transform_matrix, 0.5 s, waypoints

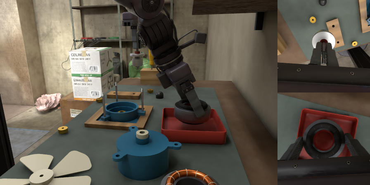R 666 -50 936, 43 16 -89, 34 -94 0, 90. L 458 245 1060, 0 0 -100, -41 -91 0, 9. Base. Camera 656 -604 1131, -22 93 -29, 98 22 -3
right matrix: 0.837 0.342 0.428 0.666 0.302 -0.940 0.160 -0.050 0.457 -0.004 -0.889 0.936; gripper: 0.090
left matrix: 0.910 -0.415 0.000 0.458 -0.414 -0.910 -0.003 0.245 0.001 0.002 -1.000 1.060; gripper: 0.009
base: 0.000 0.000 0.000

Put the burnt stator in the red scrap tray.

right matrix: 0.835 0.342 0.431 0.665 0.302 -0.940 0.160 -0.050 0.460 -0.003 -0.888 0.911; gripper: 0.081
left matrix: 0.910 -0.414 0.001 0.457 -0.414 -0.910 -0.003 0.245 0.002 0.003 -1.000 1.062; gripper: 0.000
